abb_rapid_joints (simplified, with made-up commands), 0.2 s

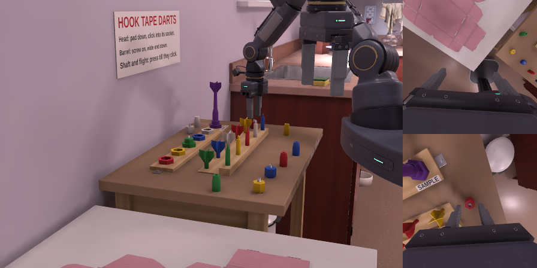R joints 53 29 -5 94 -13 41 1, 295 -580 895, 0 0 -100, -76 -65 0, 40. L joints -14 12 -13 93 -18 76 5, 431 269 1140, 0 0 -100, 0 -100 0, 110. Torso joints 570. Camera 781 1034 1266, -17 -95 -26, -98 18 0
T_ROB_R: MoveAbsJ [53.1,28.9,-5.1,93.8,-12.6,41.2,0.8], v10, fine, tool0;
T_ROB_R: g_MoveTo 39.8;
T_ROB_L: MoveAbsJ [-14.1,11.9,-13.4,93.2,-17.9,76.3,5.4], v10, fine, tool0;
T_ROB_L: g_MoveTo 110.0;
Set_torso [569.7];

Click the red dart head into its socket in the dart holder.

T_ROB_R: MoveAbsJ [53.3,30.2,-5.1,93.6,-12.5,39.9,0.8], v50, fine, tool0;
